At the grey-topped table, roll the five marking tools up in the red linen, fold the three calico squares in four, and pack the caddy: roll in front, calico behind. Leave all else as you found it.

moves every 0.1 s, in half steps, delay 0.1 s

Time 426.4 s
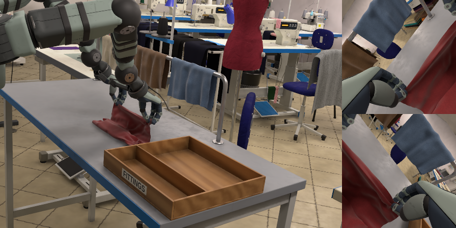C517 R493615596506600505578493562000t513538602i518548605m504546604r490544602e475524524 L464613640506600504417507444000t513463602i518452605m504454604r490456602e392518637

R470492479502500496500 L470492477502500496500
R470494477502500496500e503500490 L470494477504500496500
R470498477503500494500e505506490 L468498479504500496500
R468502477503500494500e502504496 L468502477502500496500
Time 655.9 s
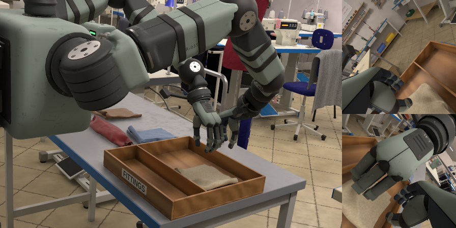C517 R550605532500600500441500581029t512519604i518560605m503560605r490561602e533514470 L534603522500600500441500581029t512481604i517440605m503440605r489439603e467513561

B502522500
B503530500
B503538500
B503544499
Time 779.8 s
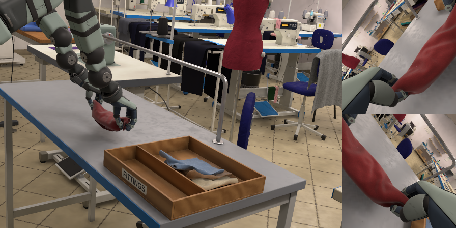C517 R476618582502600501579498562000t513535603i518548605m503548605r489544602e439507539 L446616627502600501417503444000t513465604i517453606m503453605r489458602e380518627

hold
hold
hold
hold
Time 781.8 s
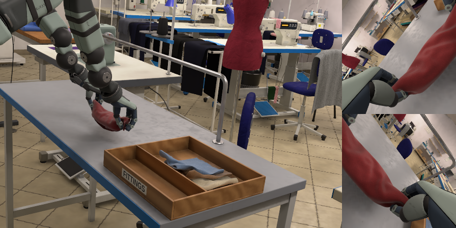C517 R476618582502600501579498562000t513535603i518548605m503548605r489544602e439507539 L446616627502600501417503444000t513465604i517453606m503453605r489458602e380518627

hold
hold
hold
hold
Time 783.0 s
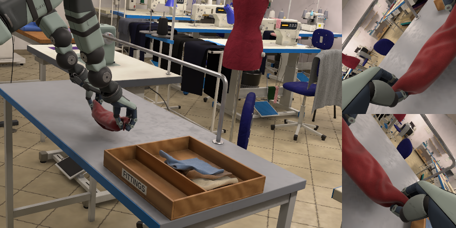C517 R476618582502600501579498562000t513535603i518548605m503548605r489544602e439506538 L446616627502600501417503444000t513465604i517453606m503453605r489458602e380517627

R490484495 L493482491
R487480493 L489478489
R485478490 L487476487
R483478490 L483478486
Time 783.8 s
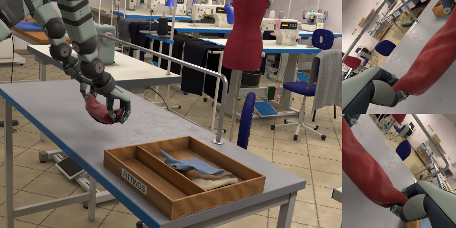C517 R470611579502600501579498562000t513535603i518548605m503548605r489544602e434499536 L441608622502600501417503444000t513465604i517453606m503453605r489458602e376510626

R477486484 L478486482
R475488484 L478486482
R477488484 L477488484e494494501
R479490484 L479490484e496496500
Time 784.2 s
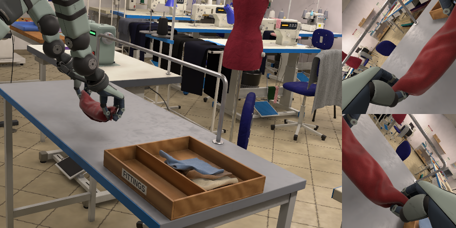C517 R465608576502600501579498562000t513535603i518548605m503548605r489544602e431495535 L436606618502600501417503444000t513465604i517453606m503453605r489458602e375507626

R481490486 L483490486e496494498
R485492489 L487490489e496494498
R489492491 L487492491e498496498
R491494493 L489494491e500498498
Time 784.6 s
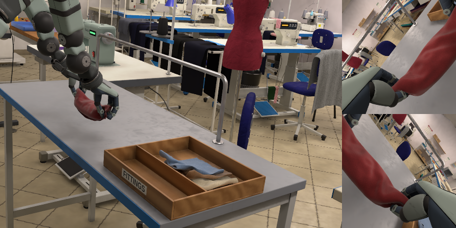C517 R462606573502600501579498562000t513535603i518548605m503548605r489544602e429493534 L433604616502600501417503444000t513465604i517453606m503453605r489458602e374505625

R492496495 L493496493
R494498495
L498498498
R498498498
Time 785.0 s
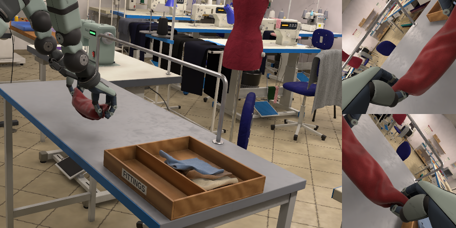C517 R460606572502600501579498562000t513535603i518548605m503548605r489544602e429493534 L432604615502600501417503444000t513465604i517453606m503453605r489458602e373505625

hold
hold
hold
hold
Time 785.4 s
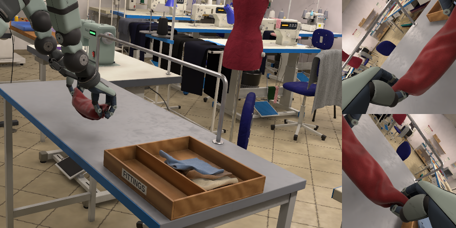C517 R460606572502600501579498562000t513535603i518548605m503548605r489544602e429492534 L432604615502600501417502444000t513465604i517453606m503453605r489458602e373505625

hold
hold
hold
hold
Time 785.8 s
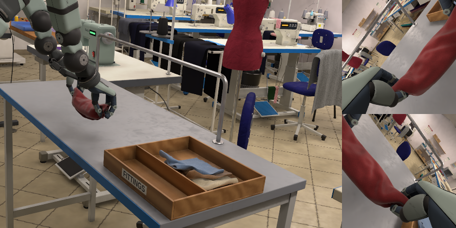C517 R460606572502600501579498562000t513535603i518548605m503548605r489544602e429492534 L432604615502600501417502444000t513465604i517453606m503453605r489458602e373505625

hold
hold
hold
hold
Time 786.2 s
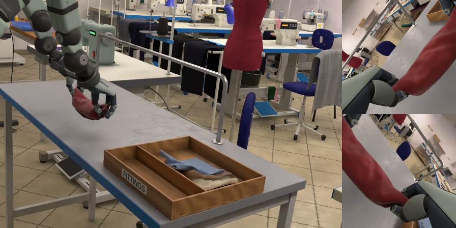C517 R460606572502600501579498562000t513535603i518548605m503548605r489544602e429492534 L432604615502600501417502444000t513465604i517453606m503453605r489458602e373505625

B500499500
hold
B500498500
B500498500
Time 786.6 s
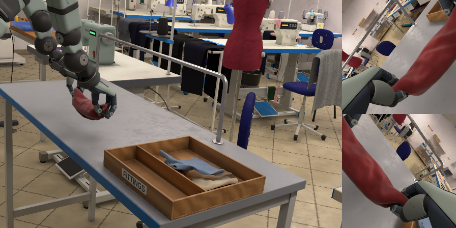C517 R461606572502600501579498562000t513535603i518548605m503548605r489544602e429492533 L432604615502600501417502444000t513465604i517453606m503453605r489458602e374505625

B500497500
B500497500
B500496500
B500496500
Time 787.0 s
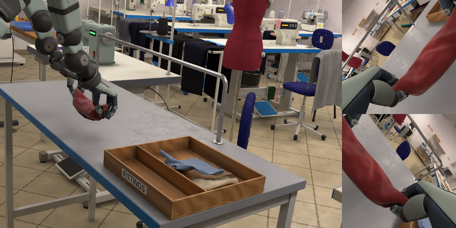C517 R461606571502600501579498562000t513535603i518548605m503548605r489544602e430492532 L433604614502600501417502444000t513465604i517453606m503453605r489458602e374505624

B500496500
B500496500
B500496500
B500495500
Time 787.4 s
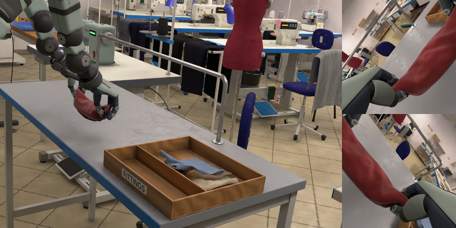C517 R462606570502600501579498562000t513535603i518548605m503548605r489544602e431492531 L434604612502600501417502444000t513465604i517453606m503453605r489458602e376505622

B500495500
B500495500
B500495500
B500495500
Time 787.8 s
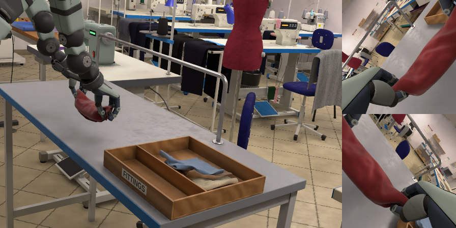C517 R464606568502600501579498562000t513535603i518548605m503548605r489544602e432492529 L435604610502600501417502444000t513465604i517453606m503453605r489458602e377505621

B500495500
B500494500
B500494500
B500494500
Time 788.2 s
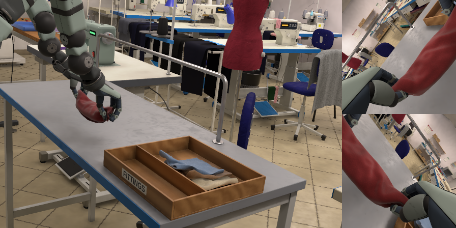C517 R465606566502600501579498562000t513535603i518548605m503548605r489544602e433492527 L437604608502600501417502444000t513465604i517453606m503453605r489458602e378505619

B500495500
B500495500
B500495500
B500495500
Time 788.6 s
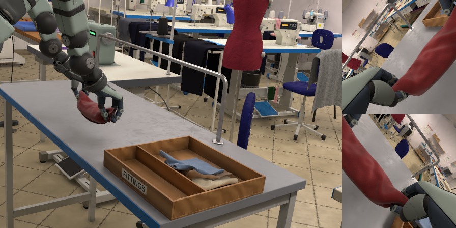C517 R466606564502600501579498562000t513535603i518548605m503548605r489544602e435492525 L438604607502600501417502444000t513465604i517453606m503453605r489458602e380505617

B500496500
B500496500
B500496500
B500496500
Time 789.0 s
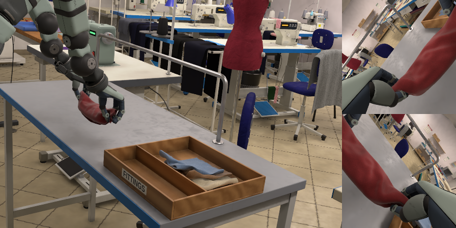C517 R468606563502600501579498562000t513535603i518548605m503548605r489544602e436492524 L439604605502600501417502444000t513465604i517453606m503453605r489458602e381505615

B500496500
B500497500
B500498500
B500498500
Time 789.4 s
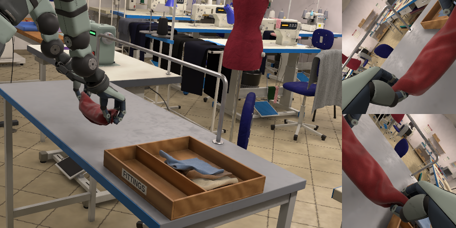C517 R468606561502600501579498562000t513535603i518548605m503548605r489544602e437492523 L440604604502600501417502444000t513465604i517453606m503453605r489458602e381505614

R498498500 B500498500
hold
B500499500
hold
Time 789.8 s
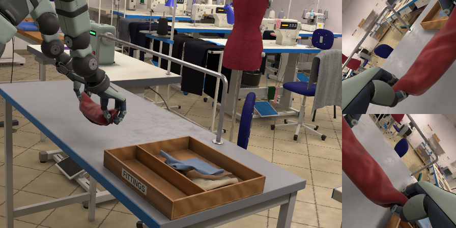C517 R469606561502600501579498562000t513535603i518548605m503548605r489544602e437492522 L440604604502600501417502444000t513465604i517453606m503453605r489458602e382505614

hold
hold
B500499500
hold
B500498500
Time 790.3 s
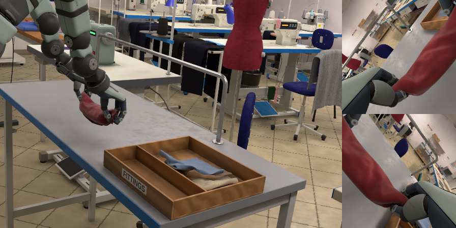C517 R469606561502600501579498562000t513535603i518548605m503548605r489544602e437492522 L440604603502600501417502444000t513465604i517453606m503453605r489458602e382505613

B500497500
B500497500
B500497500
B500497500
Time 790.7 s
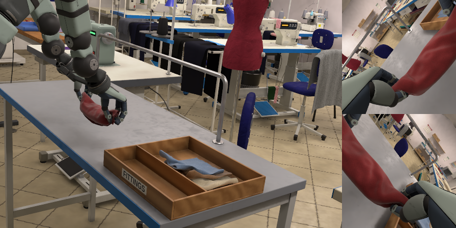C517 R470606560502600501579498562000t513535603i518548605m503548605r489544602e438492521 L441604602502600501417502444000t513465604i517453606m503453605r489458602e383505612

B500496500
B500496500
B500496500
B500496500
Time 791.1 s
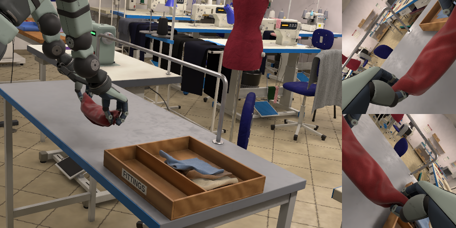C517 R471606559502600501579498562000t513535603i518548605m503548605r489544602e439492519 L442604601502600501417502444000t513465604i517453606m503453605r489458602e384505611

B500495500
B500495500
B500494500
B500494500
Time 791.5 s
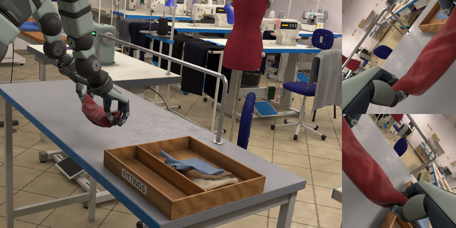C517 R472606557502600501579498562000t513535603i518548605m503548605r489544602e440492518 L443604600502600501417502444000t513465604i517453606m503453605r489458602e385505609

B500495500
B500495500
B500494500
B500494500
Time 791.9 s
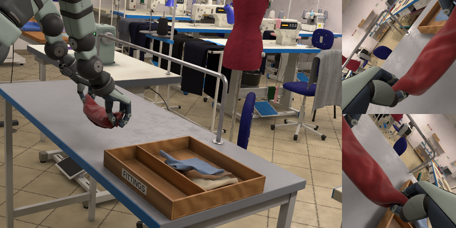C517 R473606555502600501579498562000t513535603i518548605m503548605r489544602e442492516 L445604598502600501417502444000t513465604i517453606m503453605r489458602e386505607

B500495500
B500495500
B500495500
B500495500
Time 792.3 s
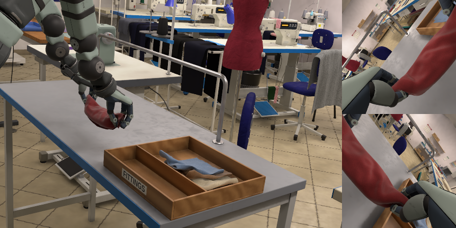C517 R475606553502600501579498562000t513535603i518548605m503548605r489544602e443492514 L446604596502600501417502444000t513465604i517453606m503453605r489458602e388505606

B500496500
B500496500
B500496500
B500496500
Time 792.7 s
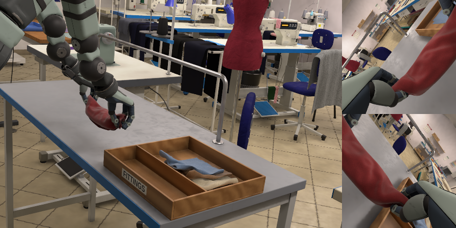C517 R476606552502600501579498562000t513535603i518548605m503548605r489544602e444492512 L447604594502600501417502444000t513465604i517453606m503453605r489458602e389505604

B500496500
B500497500
B500497500
hold
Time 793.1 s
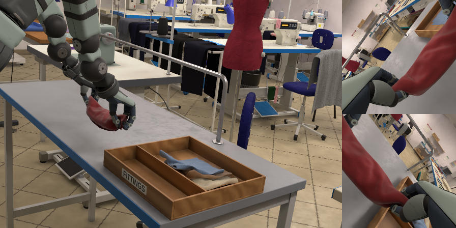C517 R477606550502600501579498562000t513535603i518548605m503548605r489544602e445492511 L448604593502600501417502444000t513465604i517453606m503453605r489458602e390505603

B500498500
hold
hold
hold
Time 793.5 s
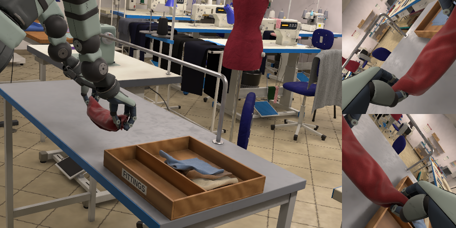C517 R477606550502600501579498562000t513535603i518548605m503548605r489544602e445492511 L448604592502600501417502444000t513465604i517453606m503453605r489458602e390505602

B500499500
hold
hold
B500499500
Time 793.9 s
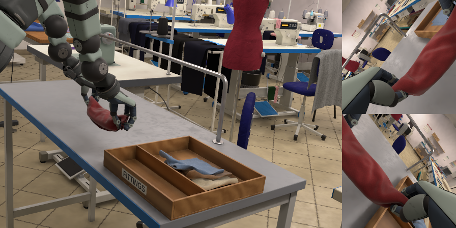C517 R477606550502600501579498562000t513535603i518548605m503548605r489544602e445492511 L449604592502600501417502444000t513465604i517453606m503453605r489458602e390505602

B500498500
B500498500
B500497500
B500497500
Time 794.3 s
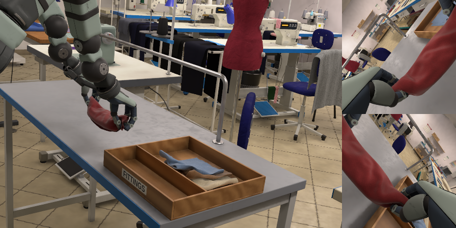C517 R478606549502600501579498562000t513535603i518548605m503548605r489544602e446492510 L449604592502600501417502444000t513465604i517453606m503453605r489458602e391505602

B500497500
B500496500
B500496500
B500496500
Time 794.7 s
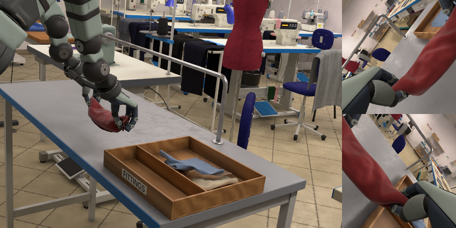C517 R478606548502600501579498562000t513535603i518548605m503548605r489544602e447492509 L450604590502600501417502444000t513465604i517453606m503453605r489458602e392505600

B500496500
B500495500
B500495500
B500495500
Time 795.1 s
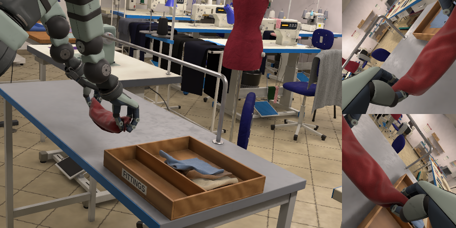C517 R480606546502600501579498562000t513535603i518548605m503548605r489544602e448492507 L451604589502600501417502444000t513465604i517453606m503453605r489458602e393505599

B500495500
B500494500
B500494500
B500494500
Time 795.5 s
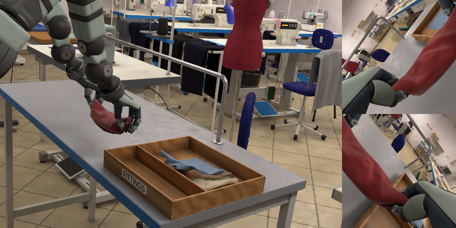C517 R481606544502600501579498562000t513535603i518548605m503548605r489544602e449492505 L452604587502600501417502444000t513465604i517453606m503453605r489458602e394505597

B500495500
B500495500
B500495500
B500495500
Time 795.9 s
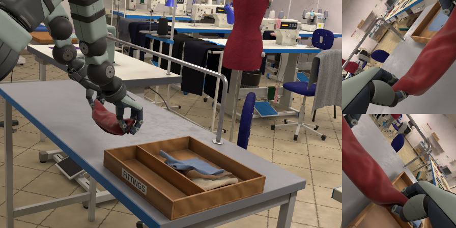C517 R482606542502600501579498562000t513535603i518548605m503548605r489544602e451492503 L454604585502600501417502444000t513465604i517453606m503453605r489458602e396505595

B500495500
B500495500
B500495500
B500495500
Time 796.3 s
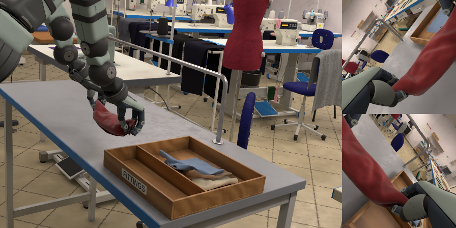C517 R484606541502600501579498562000t513535603i518548605m503548605r489544602e452492501 L455604583502600501417502444000t513465604i517453606m503453605r489458602e397505593

B500496500
B500497500
B500497500
B500497500
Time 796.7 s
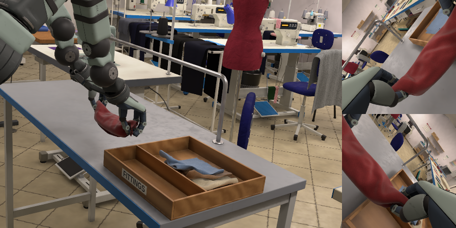C517 R485606539502600501579498562000t513535603i518548605m503548605r489544602e453492500 L456604582502600501417502444000t513465604i517453606m503453605r489458602e398505592

B500497500
B500497500
hold
B500499500
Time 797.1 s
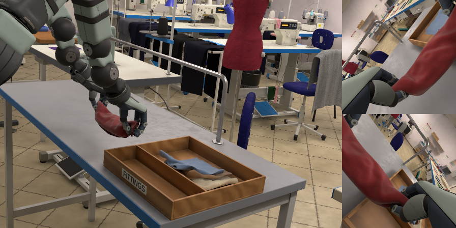C517 R485606538502600501579498562000t513535603i518548605m503548605r489544602e454492499 L457604581502600501417502444000t513465604i517453606m503453605r489458602e398505591

hold
hold
B500499500
hold
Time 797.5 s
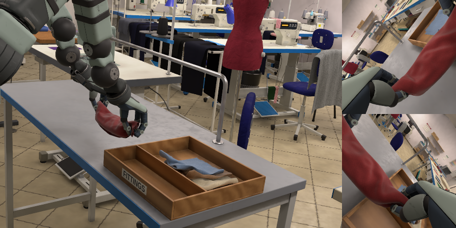C517 R485606538502600501579498562000t513535603i518548605m503548605r489544602e454492499 L457604581502600501417502444000t513465604i517453606m503453605r489458602e399505591

hold
B500499500
B500498500
B500498500
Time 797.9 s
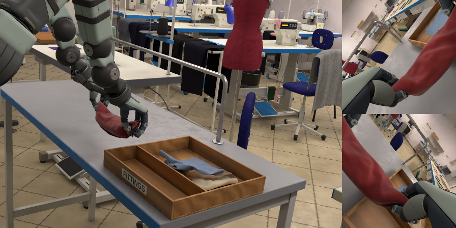C517 R486606538502600501579498562000t513535603i518548605m503548605r489544602e454492499 L457604580502600501417502444000t513465604i517453606m503453605r489458602e399505590

B500498500
B500497500
B500496500
B500496500
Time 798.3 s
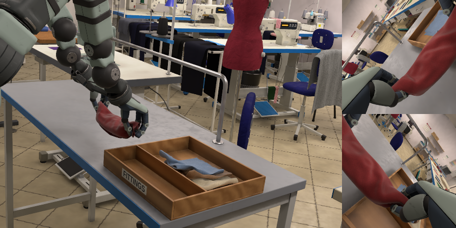C517 R486606537502600501579498562000t513535603i518548605m503548605r489544602e455492498 L458604580502600501417502444000t513465604i517453606m503453605r489458602e400505589

B500496500
B500496500
B500496500
B500495500
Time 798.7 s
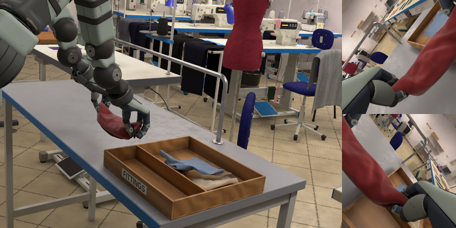C517 R487606535502600501579498562000t513535603i518548605m503548605r489544602e456492496 L459604578502600501417502444000t513465604i517453606m503453605r489458602e401505588

B500495500
B500495500
B500495500
B500494500
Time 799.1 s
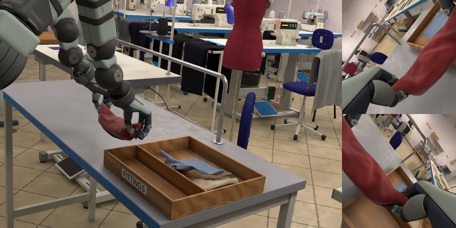C517 R489606534502600501579498562000t513535603i518548605m503548605r489544602e457492494 L460604576502600501417502444000t513465604i517453606m503453605r489458602e402505586

B500494500
B500495500
B500495500
B500495500
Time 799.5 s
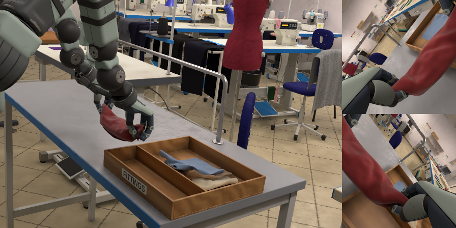C517 R490606532502600501579498562000t513535603i518548605m503548605r489544602e459492493 L462604574502600501417502444000t513465604i517453606m503453605r489458602e403505584

B500495500
B500495499
B500495500
B500495500
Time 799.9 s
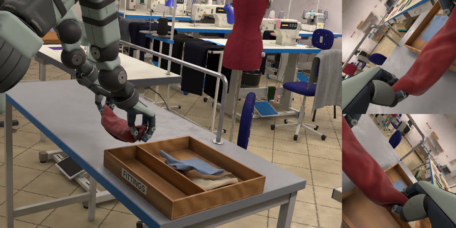C517 R491606530502600501579498562000t513535603i518548605m503548605r489544602e460492491 L463604572502600501417502444000t513465604i517453606m503453605r489458602e405505582

B500495500
B500495500
B500496500
B500497500
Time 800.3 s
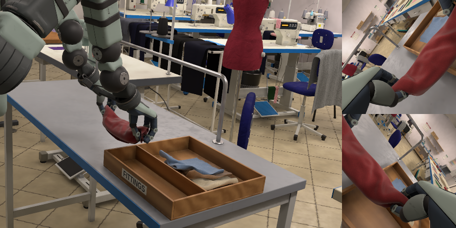C517 R493606528502600501579498562000t513535603i518548605m503548605r489544602e461492489 L464604571502600501417502444000t513465604i517453606m503453605r489458602e406505581

B500497500
B500497500
B500497500
B500497500
